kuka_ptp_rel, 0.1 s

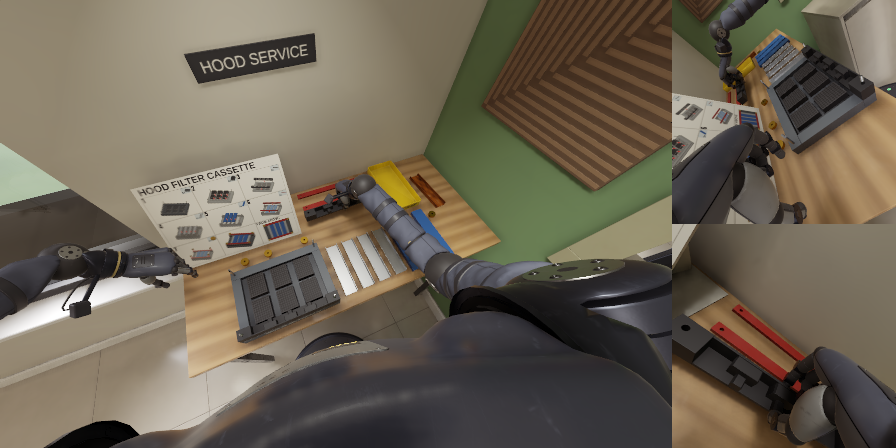R joints 21 17 -22 78 14 -57 14, 604 -208 61, 0 -1 -100, 100 9 0, 13, tips 15 27 124, 16 67 125, 7 43 68, -10 40 61, -21 40 55. L joints 69 69 -102 90 126 -48 -89, 439 329 137, 0 0 -100, -7 100 0, 40, tips 15 -9 124, 15 -84 126, 6 -44 74, -10 -40 66, -21 -39 60. Torso joints 930. Base. Head -18 58. Camera 116 -21 747, 50 -16 -85, -31 -95 0

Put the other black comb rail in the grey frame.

R: PTP_REL {A1 0.09, A2 -0.22, A3 -0.06, A4 2.97, A5 -0.57, A6 -3.05, A7 0.87}
R: GRIP(0.0)
R: SET_middle({middle_x 0.0, middle_y 0.0, middle_z -1.0})
R: SET_ring({ring_x 0.1, ring_y 0.5, ring_z -1.5})
R: SET_little({little_x -0.3, little_y 0.2, little_z -1.3})
L: PTP_REL {A1 -0.02, A2 -0.03, A3 0.02, A4 -0.09, A5 0.05, A6 -0.04, A7 -0.06}
L: GRIP(39.5)
